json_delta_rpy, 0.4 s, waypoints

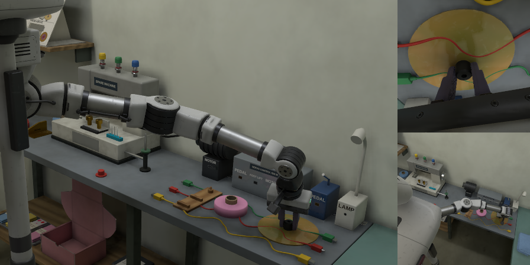R 695 -556 20, 33 8 -94, -25 97 0, 26. Base. Camera -464 -1099 708, 75 57 -33, 61 -79 5

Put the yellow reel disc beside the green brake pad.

{"arm": {"position": {"x": 1.9, "y": 14.6, "z": 30.5}, "rotation": {"roll": 0.0, "pitch": 0.0, "yaw": -0.1}, "grip": 0.18}}
